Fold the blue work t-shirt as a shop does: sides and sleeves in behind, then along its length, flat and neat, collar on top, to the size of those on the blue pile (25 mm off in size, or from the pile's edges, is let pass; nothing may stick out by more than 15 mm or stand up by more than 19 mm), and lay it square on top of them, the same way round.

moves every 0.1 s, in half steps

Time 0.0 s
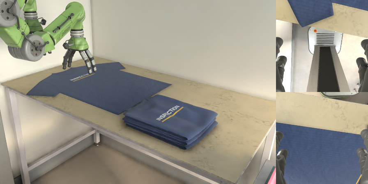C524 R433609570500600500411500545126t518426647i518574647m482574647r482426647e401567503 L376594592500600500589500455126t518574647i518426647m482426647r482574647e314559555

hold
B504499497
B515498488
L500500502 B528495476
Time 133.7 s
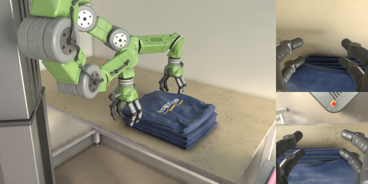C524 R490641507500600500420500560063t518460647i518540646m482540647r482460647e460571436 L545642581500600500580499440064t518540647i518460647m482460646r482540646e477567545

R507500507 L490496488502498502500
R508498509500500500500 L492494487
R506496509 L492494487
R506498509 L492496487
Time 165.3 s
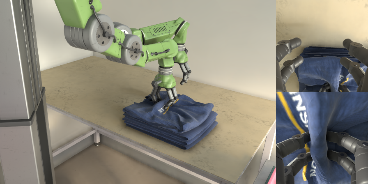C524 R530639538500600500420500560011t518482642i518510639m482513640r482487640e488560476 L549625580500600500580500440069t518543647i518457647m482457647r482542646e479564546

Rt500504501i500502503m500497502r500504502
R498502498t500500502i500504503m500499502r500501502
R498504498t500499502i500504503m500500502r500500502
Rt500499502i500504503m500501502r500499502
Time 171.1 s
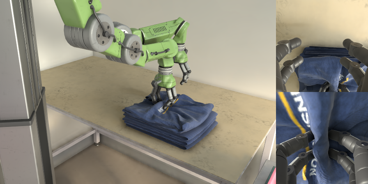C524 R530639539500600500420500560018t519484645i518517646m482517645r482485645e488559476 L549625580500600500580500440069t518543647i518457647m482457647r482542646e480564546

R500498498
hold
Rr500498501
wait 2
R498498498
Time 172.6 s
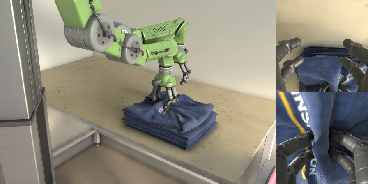C524 R530639539500600500420500560021t519482647i518519647m482518646r482483646e488559476 L549625580500600500580500440069t518543647i518457647m482457647r482542646e479564546

Rt500469505i500534504m500534505r500465505
Rt500453501i500545501m500548501r500450501
Rt500457496i500544496m500545496r500452496
Rt499468492i500534492m500535491r500461491
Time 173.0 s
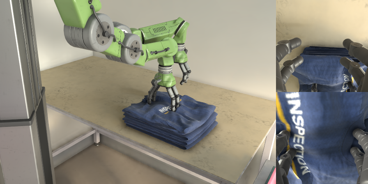C524 R530639539500600500420500560118t519433648i518567649m482568648r482436649e488559476 L549625581500600500580500440069t518543647i518457647m482457647r482542646e479564546

R499502496t499479492i500523492m500517494r500473490
Rt499487494i500505498m500502499r500483493
Rt500501501i500495502m500495502r500493497
Rt500509504i500492503r500507503
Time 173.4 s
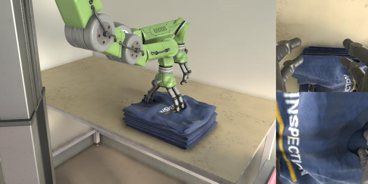C524 R531639539500600500420500560126t518420643i518576645m482574646r482415641e488559476 L549625580500600500580500440069t518543647i518457647m482457647r482542646e479564546

Rt500510504r500512505
Ri500497501m500498501r500510505
Rt500506503i500493503m500492503r500511505
Rt500508503i500487504m500487504r500514505
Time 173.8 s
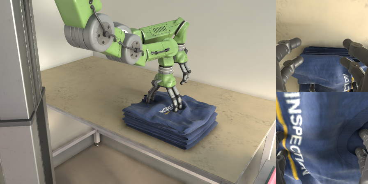C524 R531639539500600500420500560124t518430647i518569648m482569648r482429648e488559476 L549625580500600500580500440069t518543647i518457647m482457647r482542646e479564546

Rt500508503i500487504m500487503r500514504
hold
Rt500503500i500498500m500498500r500505501
Rt500500499i500502499m500503499r500500499
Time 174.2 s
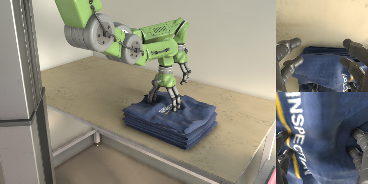C524 R531638539500600500420500560108t518435649i518560650m482559650r482437650e488559476 L549625580500600500580500440069t518543647i518457647m482457647r482542646e479564546

Rt500499499i500504498m500504498r500499499
Rt500499499r500499499
Rt500501499i500502498r500500499
Rm500501499
R497498496i500501499m500501499r500500499 L497496496t500504500i500496500m500496500r500504501
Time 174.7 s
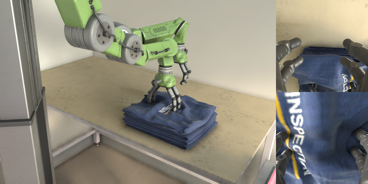C524 R530639539500600500420500560112t518435647i518563648m482563648r482435648e488559476 L549625581500600500580500440069t518543647i518457647m482457647r482542646e479564546

R497494494i500501499 L497492496t500510500i500491500m500491500r500510501
R499486494m500501499 L497486496t500514500i500486500m500486500r500515500
R499472496 L497480494t500516500i500483500m500483500r500517500
R497460496 L497476492t500517500i500482500m500482500r500517500
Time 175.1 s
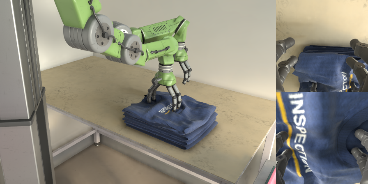C524 R530636538500600500420500560113t518435647i518564647m482563647r482435647e488559475 L549622580500600500580500440098t518558647i518443647m482443647r482557647e479563546

R497454496t500496499i500505499m500505499r500496499 L496474490t500512500i500485499m500485499r500515499
R497454496500500502500t500493499i500508499m500509499r500493499 L496472489t500508500r500509499
R495456495 L493476485t500505500
R490460490m500504500 L493478483t500503499
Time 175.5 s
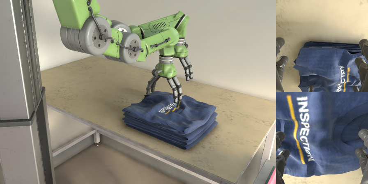C524 R530627538499600500420499560124t518430646i518570647m482570646r482430647e487558474 L548618578500600500580500440126t518571647i518429646m482429646r482571647e478562545

R483464483500500500500 L493478483t500500499m500499500
R478464477 L492480479
R473466472 L492480477
R468468467 L489482473
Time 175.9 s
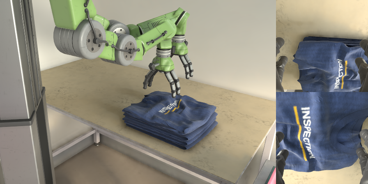C524 R526618534500600501420499560126t518428646i518572646m482572646r482428646e483559468 L547613574500600500580500440126t518572646i518428646m482428646r482572646e477561543

R463470462 L489482471
R460472458 L489484470
R458478455 L488486468
R455482453 L488488468
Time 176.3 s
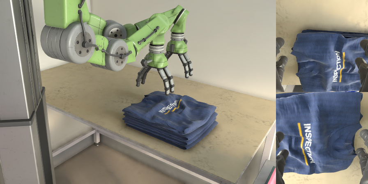C524 R518613525500600501420499560126t518428646i518572646m482572646r482428646e477560460 L545610568500600500580500440126t518572646i518428646m482428646r482572646e474561540

R455486453 L488490468
R460490458 L489494470
R470494467 L492496479
R478496477 L495498485
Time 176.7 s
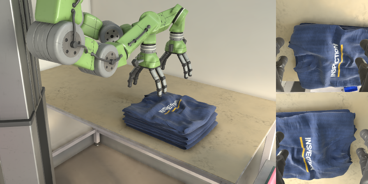C524 R510610516500600501420499560126t518428646i518572646m482572646r482428646e470562451 L543609562500600500580500440126t518572646i518428646m482428646r482572646e471561537

hold
hold
hold
hold
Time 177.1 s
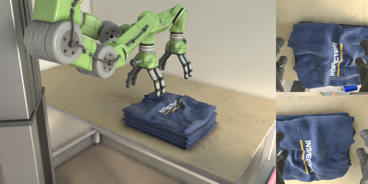C524 R509610515499600500420499560126t518428646i518572646m482572646r482428646e470562450 L543609561500600500580500440126t518572646i518428646m482428646r482572646e471561537

hold
R496500499t500502500i500498500m500499500r500502500 L494500499t500498500i500502500m500502500r500498500
R494502501t500508500i500492500m500493500r500508500 L492502499t500492500i500507500m500507500r500493500
R492504503t500513500i500487500m500488500r500513500 L492504501t500487500i500513500m500512500r500488500
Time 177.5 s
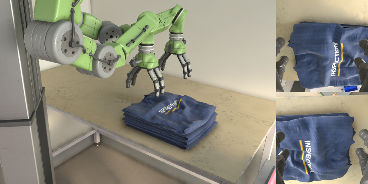C524 R508610515499600500420499560121t518432646i518568646m482570647r482431647e470562450 L542609561500600500580500440121t518568646i518432647m482431647r482569647e471562537

R491506506i500488500m500488500r500512500 L490506504i500512500m500512500r500488500
R489508506t500507500i500488500m500489500r500512500 L489506504t500493500i500512500m500512500r500488500
R489508506t500504500i500487500m500488500r500512500 L487508504502498500500t500496500i500512500m500512500r500488500
R489508508t500504500i500488500m500488500r500512500 L487508504t500496500i500512500m500512500r500488500
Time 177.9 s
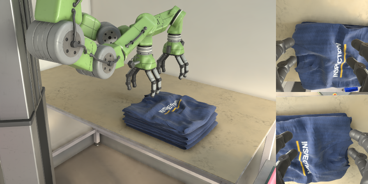C524 R506612517499600500420499560092t518444647i518552646m482554647r482448647e469563451 L540611563500600500580500440093t518556646i518448647m482447647r482553647e469563537

R489508508t500506500i500488500m500488500r500512500 L487510504t500494500i500512500m500512500r500488500
R489508508t500508500i500488500m500488500r500512500 L489510504t500492500i500512500m500512500r500488500
R489508508t500509500i500488500m500488500r500512500 L489508504t500491500i500512500m500512500r500488500
R491510506t500509500i500488500m500488500r500512500 L489508504t500491500i500512500m500512500r500488500
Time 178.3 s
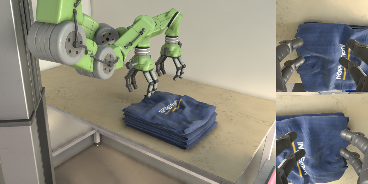C524 R504614519499600500420499560069t518452647i518537646m482539647r482462647e469563452 L538613564500600500580500440069t518547646i518462647m482461647r482538647e467564537

R491510506t500509500i500488500m500488500r500512500 L489510504t500491500i500512500m500512500r500488500
R491510506t500510500i500488500m500488500r500512500 L490510502t500490500i500512500m500512500r500488500
R491510506t500512500i500488500m500488500r500512500 L490510502t500488500i500512500m500512500r500488500
R490510504t500512500i500494500m500489500r500507500 L490510502t500488500i500507500m500511500r500490500
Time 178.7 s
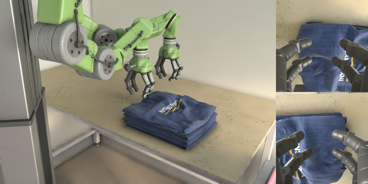C524 R503617521499600500420499560042t518465647i518523647m482525647r482477647e469565452 L536616565500600500580500440042t518534646i518477647m482476647r482524647e465565536

R492510503500500498500t500512500i500495500m500494500r500505500 L490510502t500488500i500505500m500505500r500495500
R492510503t500512500i500496500m500496500r500504500 L492510503t500488500i500504500m500504500r500496500
R492510503t500502500i500495499m500495499r500505499 L492510503t500498500i500505499m500505499r500495499
R494510503t500509497i500483494m500483494r500517494 L492510501t500492497i500517494m500516494r500484494
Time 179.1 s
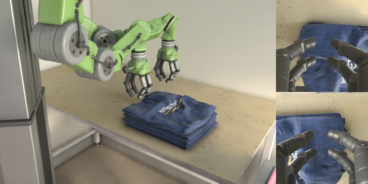C524 R501619522500600500420500560022t518479647i518517646m482517647r482483646e469565453 L535618566500600500580500441022t518521647i518483646m482483647r482517647e464566536

R496510503t500504500i500499500m500499500r500501500 L492512499t500496500i500501500m500501500r500501500
R494512503t500507498i500494498m500494498r500506498 L494512499t500494499i500506498m500506498r500494498
R494512501t500500502i500508503m500508503r500492503 L494510499t500502502i500492503m500492503r500507503
R496510501t500499501 L494510499t500500501r500505502
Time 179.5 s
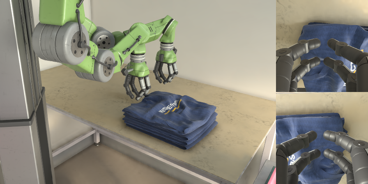C524 R501622523500600500420500560010t518485645i518511645m482511645r482489645e469566453 L533621566500600500580500440011t518517646i518489645m482489645r482511645e463567536

R496510501 L494512499
R496512499 L496512499t500499500
R498512498m500501500 L498510498
R498512500 L498512498
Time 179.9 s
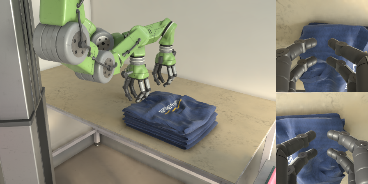C524 R500625523500600500420500560018t518483647i518517647m482517647r482483647e468567453 L533624567500600500580500440017t518517647i518483647m482483647r482516647e462568536

R498512498 L496512499
R498512498 L496512499
R498512498 L498512498
R498514498 L497512496
